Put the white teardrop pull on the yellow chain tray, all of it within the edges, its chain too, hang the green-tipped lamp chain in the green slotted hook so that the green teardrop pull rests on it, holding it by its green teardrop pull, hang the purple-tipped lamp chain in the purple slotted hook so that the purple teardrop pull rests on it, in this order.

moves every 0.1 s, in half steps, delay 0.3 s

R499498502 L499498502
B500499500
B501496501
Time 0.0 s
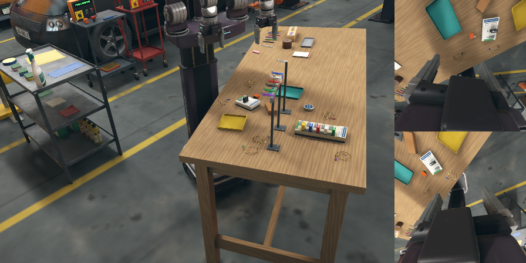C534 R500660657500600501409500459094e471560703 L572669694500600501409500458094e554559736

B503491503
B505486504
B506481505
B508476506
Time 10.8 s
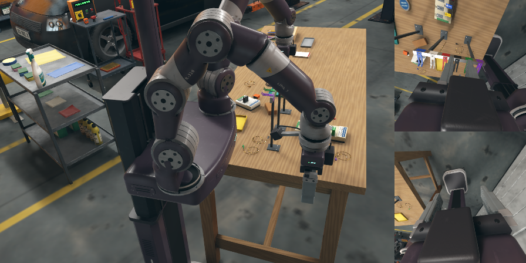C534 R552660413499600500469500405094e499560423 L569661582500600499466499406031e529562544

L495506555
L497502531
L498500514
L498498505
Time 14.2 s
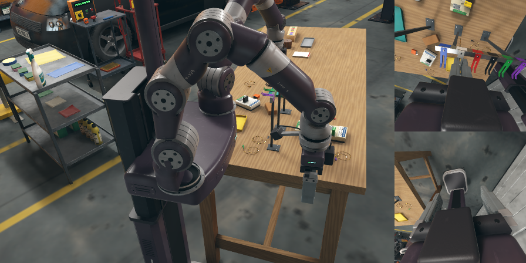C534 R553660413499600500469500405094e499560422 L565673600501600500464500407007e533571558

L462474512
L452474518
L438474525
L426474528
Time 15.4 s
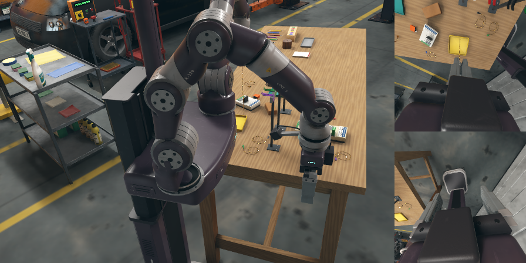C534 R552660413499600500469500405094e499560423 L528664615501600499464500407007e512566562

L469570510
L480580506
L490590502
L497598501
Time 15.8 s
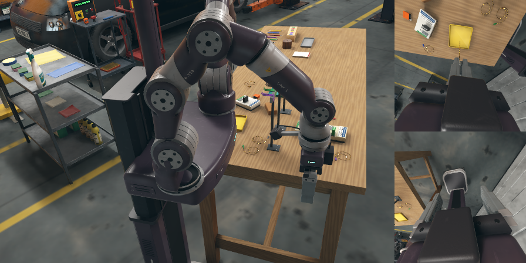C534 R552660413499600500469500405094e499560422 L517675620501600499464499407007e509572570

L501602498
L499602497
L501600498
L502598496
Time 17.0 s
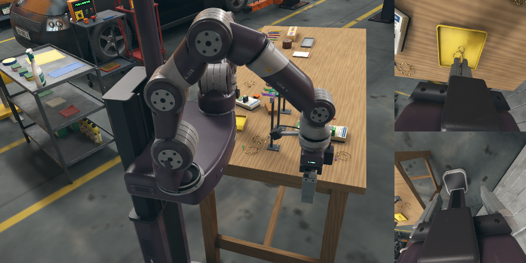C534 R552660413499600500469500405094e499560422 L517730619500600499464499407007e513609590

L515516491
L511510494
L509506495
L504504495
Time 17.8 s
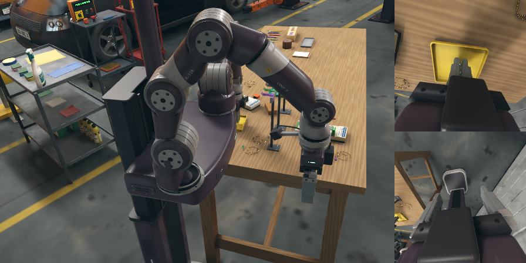C534 R552660413499600500469500405094e499560422 L524740617500600500464500407007e518618591

hold
hold
hold
L499492497500496500500
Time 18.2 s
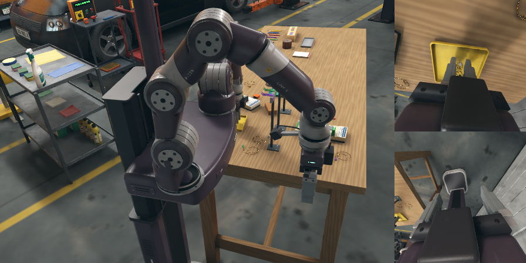C534 R552660413499600500469500405094e499560422 L524740617500600500464500407024e518618591

L499486497500490500500
L499476493500478500500
L499464487500464500500
L501456474500452500500
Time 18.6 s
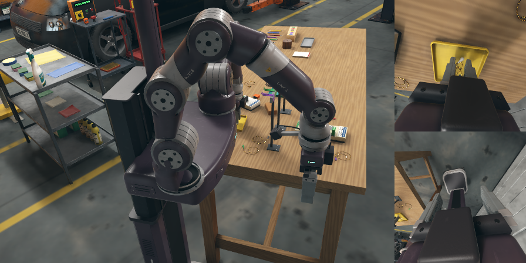C534 R552660413499600500469500405094e499560422 L524739617500600500466500406024e518618591

L501456459500442500500
Re500502500 L501460444500436500500e509448484
L501464435500434500500
L502468431498434499500
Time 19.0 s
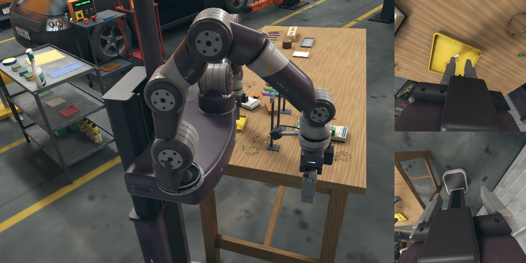C534 R552660413499600500469500405094e499560422 L524732613500600500495500400024e518610589

L503474429498436499500
L501478428498436499500
L500484426498436499500
L502494426498436499500
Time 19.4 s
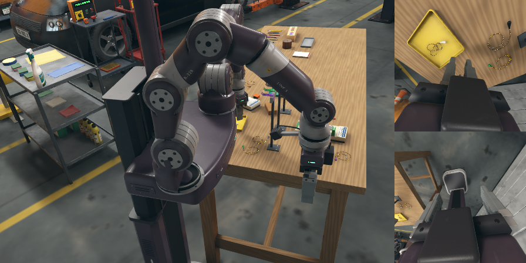C534 R552660413499600500469500405094e499560423 L525724600500600501542500409024e520600584

L503502429500436500500e517500472
Re500500500 L501512435498436499500e521510487
L501526444498436499500
L500538456498438499500
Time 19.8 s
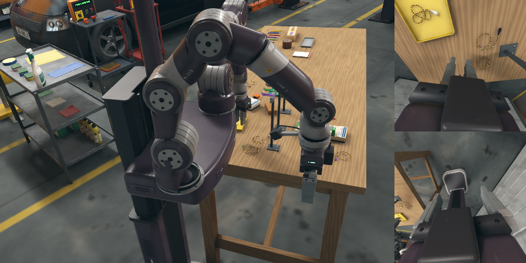C534 R552660413499600500469500405094e499560423 L525722584500600501579501439024e523595579

L500546470500444500500
L500540480501458498500
L499526487501474498500
L498512490498486499500
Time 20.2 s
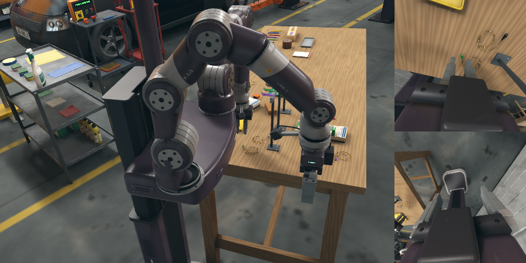C534 R552660413499600500469500405094e499560423 L526729574499600500598501481024e528600577

L498504495500492500500
hold
hold
hold
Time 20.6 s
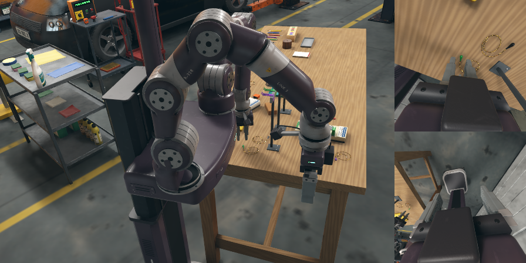C534 R552660413499600500469500405094e499560423 L526734571499600499600501499024e530607578

L501514498501500498491
L501530498
L502538496
L503534499499500497500
L503528499
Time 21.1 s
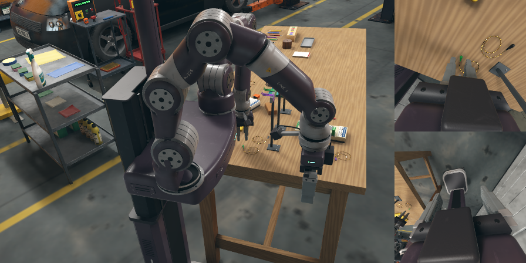C534 R552660413499600500469500405094e499560423 L526735571500600500600500500015e530609578

L501522498
L499514497
L498504499502500501491
L498504499
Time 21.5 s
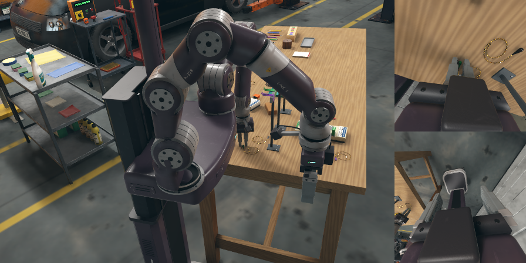C534 R552660413499600500469500405094e499560423 L527743571501600499600499500015e531617580

L498504499500500500497
hold
hold
L498498499
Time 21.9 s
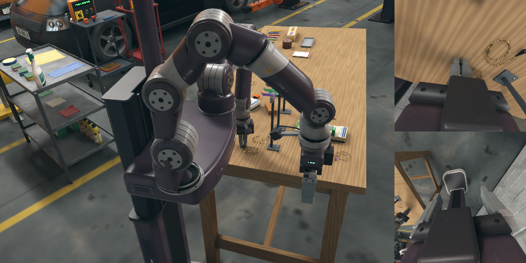C534 R552660413499600500469500405094e499560423 L527745571500600500600500500007e532618580

L496492500
L490478502
L485464504
L483452503500506500500
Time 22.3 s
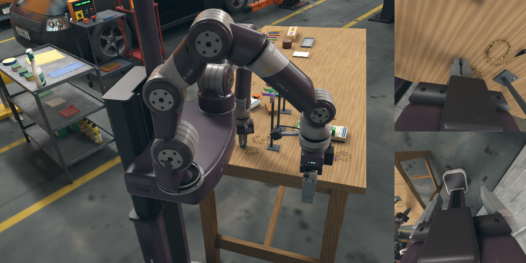C534 R552660413499600500469500405094e499560423 L527744571500600499600500500007e531618580

L483442503500512500500
L483430503500520500500
L486418502500528500500
L488410501500536500500
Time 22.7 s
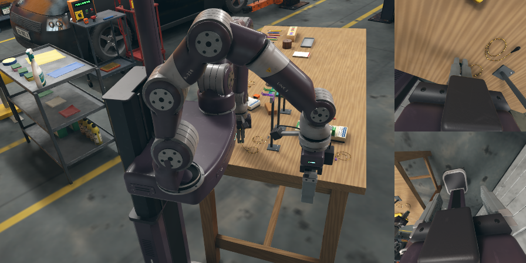C534 R552660413499600500469500405094e499560423 L524736572501600500600499497007e528611580

L492404499499544502500
L497402497499552502500
L501408494499556502500
L502432495499544502500
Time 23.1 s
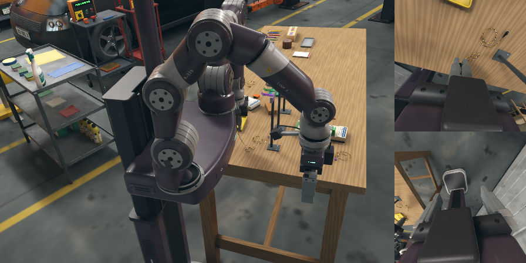C534 R552660413499600500469500405094e499560423 L521719573501600500597499475007e522594576

L502454496499530502500
L502466496498522499500
L502470496498522499500
L501472498498522499500
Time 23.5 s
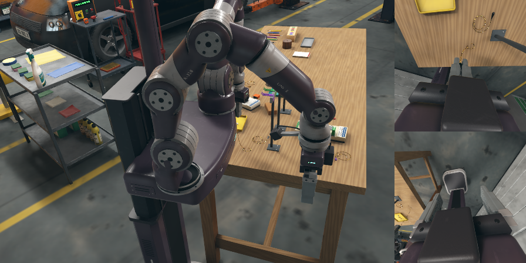C534 R552660413499600500469500405094e499560423 L522702572500600500583500444007e519576565

L499470497499520502500
L503450493500534500500
L506422492498552499500e474442427
L513410490498562499500e466444404
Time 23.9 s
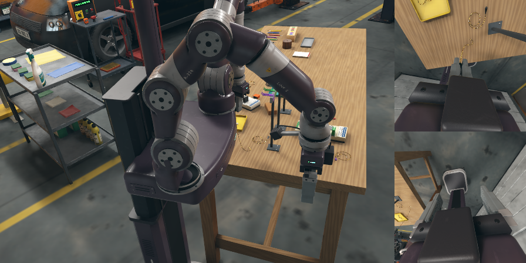C534 R552660413499600500469500405094e499560423 L522696572500600500573500431007e519569564

L521414492498564499500
Re504494500 L532424497500564500500
L543434502498562499500
L554448507498560499500
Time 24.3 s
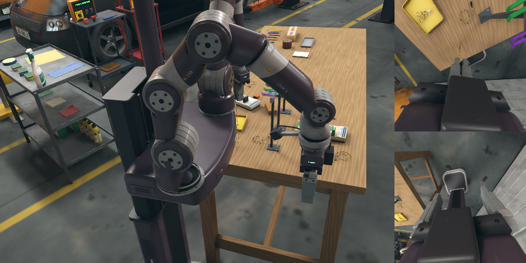C534 R552660413499600500469500405094e499561423 L525678571500600500537500407007e513557545

L558460506498556499500
L561470505500548500500
L559480505500540500500
L555488505500532500500e517516501
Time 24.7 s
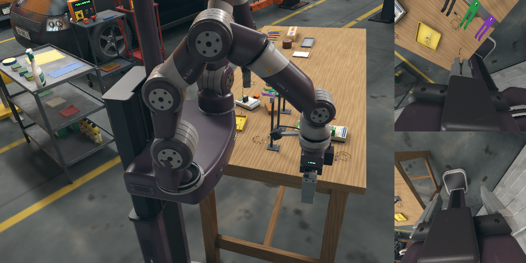C534 R552660413499600500469500405094e499560423 L535666572500600500494500400007e514553537

Re500500500 L546492505498526499500
L531496503499518497500
L519498502501512498500
L507500499e499512497
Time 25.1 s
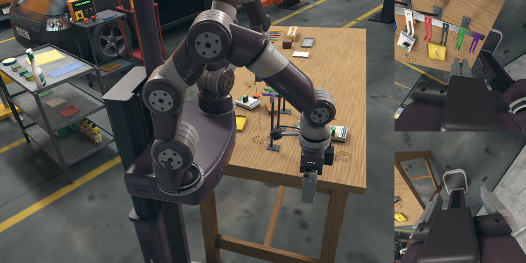C534 R552660413499600500469500405094e499560423 L546664573499600500471499404007e517554537

Re500498500 L503496499e495508496
Le496504498
hold
hold
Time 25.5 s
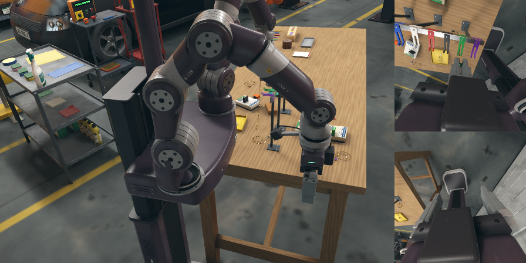C534 R553660413499600500469500405094e499560423 L550664574499600500464499407007e519555538

hold
hold
hold
hold
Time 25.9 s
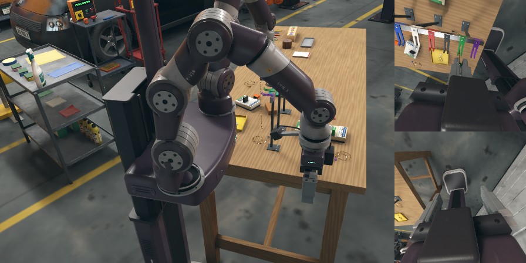C534 R552660413499600500469500405094e499560423 L550663574499600500464500407007e519555538

hold
L499506497
L503516497
L508528497
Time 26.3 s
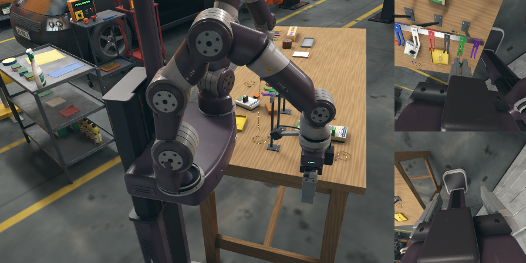C534 R552660413499600500469500405094e499560423 L550663574499600500465500407007e519555538

L513534495
L517528490
L520518489
L517514492
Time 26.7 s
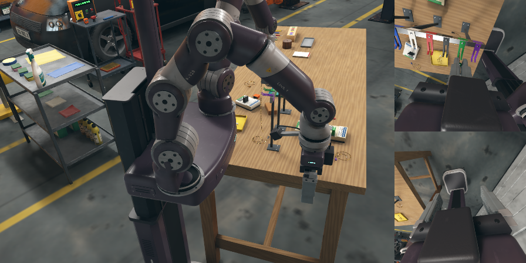C534 R552660413499600500469500405094e499560423 L551668574499600500464499407007e521556540

L510516493
L504516495
L501512498
hold
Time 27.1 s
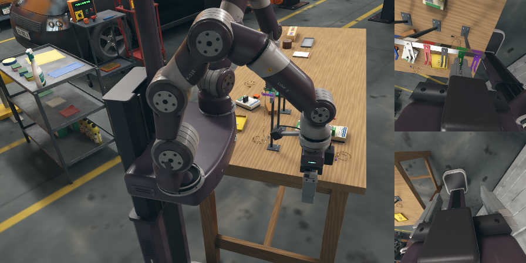C534 R552660413499600500469500405094e499560423 L555673572499600500464500407007e526559542

hold
hold
hold
hold
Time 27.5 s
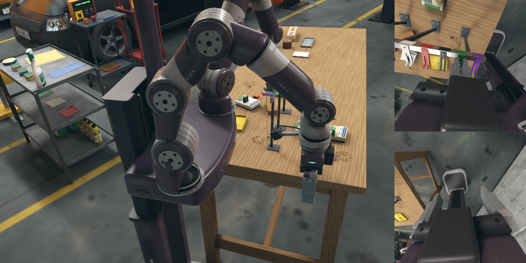C534 R552660413499600500469500405094e499560423 L556675572499600500464500407007e528560544

hold
hold
hold
hold
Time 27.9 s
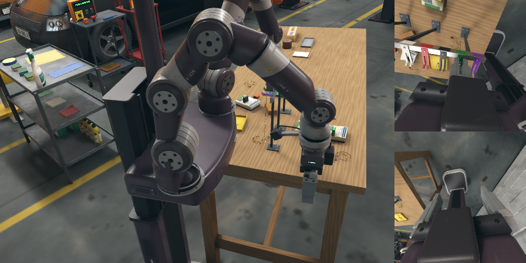C534 R552660413499600500469500405094e499560423 L556675572499600500464500407007e528560544

hold
hold
hold
hold
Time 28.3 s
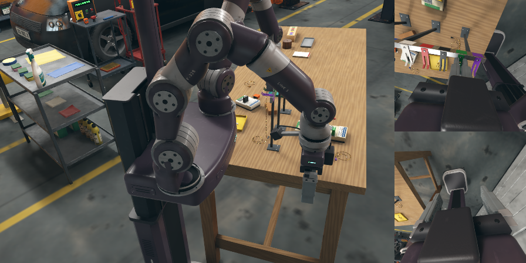C534 R552660413499600500469500405094e499560423 L556675572499600500464500407007e528560544

hold
hold
hold
hold
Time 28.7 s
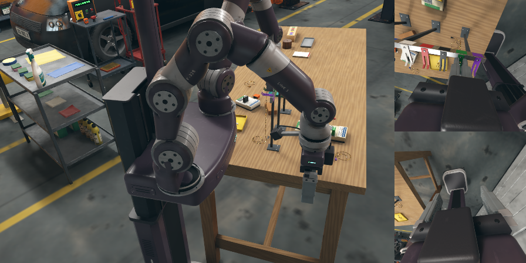C534 R552660413499600500469500405094e499560423 L556675572499600500464500407007e528560544

hold
hold
hold
hold
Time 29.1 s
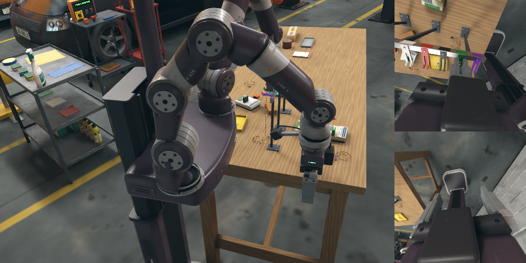C534 R552660413499600500469500405094e499560423 L556675572499600500464500407007e528560544

hold
hold
hold
hold
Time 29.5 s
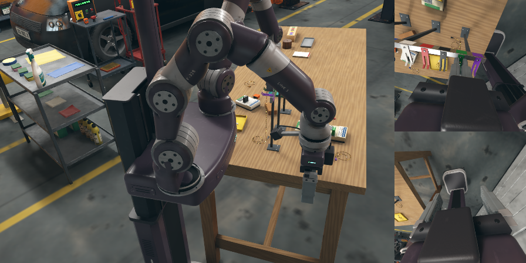C534 R552660413499600500469500405094e499560423 L556675572499600500464500407007e528560544

hold
hold
hold
hold
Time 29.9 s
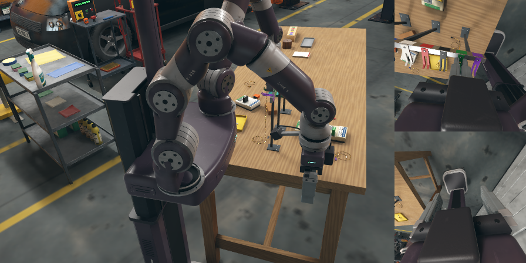C534 R552660413499600500469500405094e499560423 L556675572499600500464500407007e528560544

hold
L498498499500502500517
hold
hold
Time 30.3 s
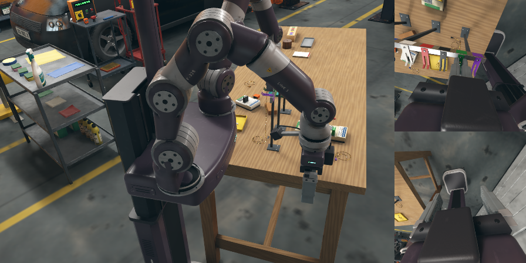C534 R552660413499600500469500405094e499560423 L556675572499600500464500407007e528560544

hold
L500496496
L508490492500504500500
L520484485500512500500
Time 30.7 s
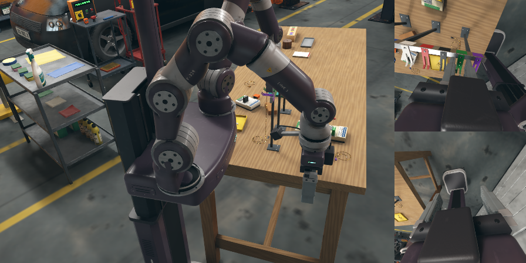C534 R552660413499600500469500405094e499560423 L556675572499600500464500407024e528560544

L536482474500524500500
L548486467498534499500
L559506461498540499500
L564530459501544498500
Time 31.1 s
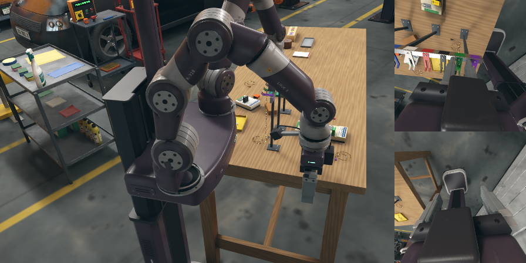C534 R552660413499600500469500405094e499560423 L559673570499600500458500409024e529560542

L565554457501546498500
L564570459499548497500
L562576460499546497500
L560578459499546497500
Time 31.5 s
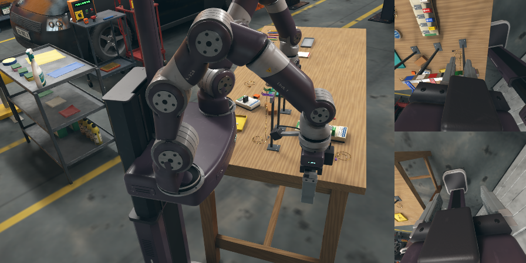C534 R552660413499600500469500405094e499560423 L572676562499600500433500426024e536562540

L563580458499548497500
L562578460499546497500
L562576460499546497500
L562578460501548498500
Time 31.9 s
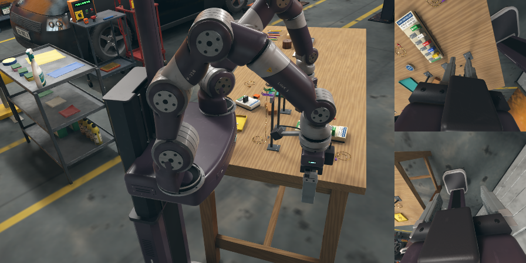C534 R553660413499600500469500405094e499560423 L588695553499600500410499457024e556577539

L563578458501548498500
L561578457499546497500
L560578459500546496500
L558576463500546496500
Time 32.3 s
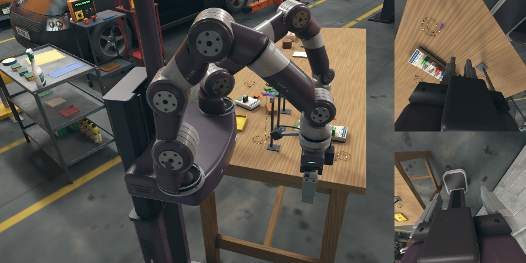C534 R553660413499600500469500405094e499560423 L602712545498600500400498490024e569594535

L552570466499540497500
L544558471499534497500
L529538480499524497500
L516520489499514497500
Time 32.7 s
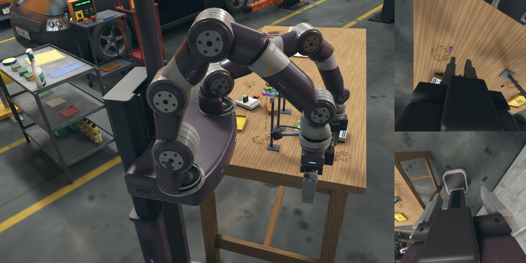C534 R553660413499600500469500405094e499560423 L615728537498600500403498523024e578613530

L507508494
hold
L498500499501500498500
hold
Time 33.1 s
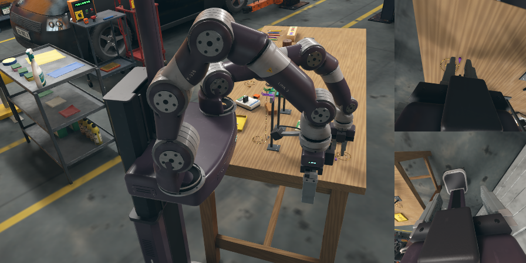C534 R553660413499600500469500405094e499560423 L619734535499600499406499534024e579620528

L498498499
hold
L498502499500500500491
L496516500501496498500
L496528500501490498500
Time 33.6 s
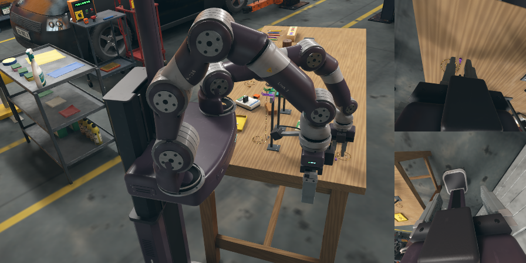C534 R553660413499600500469500405094e499560423 L619734535499600500406499535024e579620528

L496534500500488500500
L497532501500490500500
L497526501
L497520501501498498500
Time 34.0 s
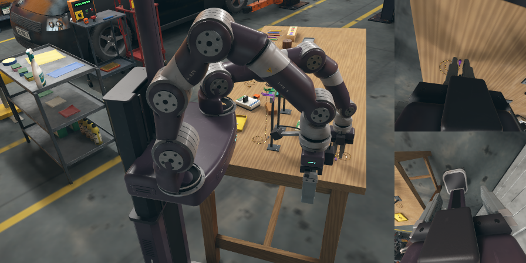C534 R552660413499600500469500405094e499560423 L619739535500600500405500530015e580625528

L499510506
L500502509
L501500507
hold
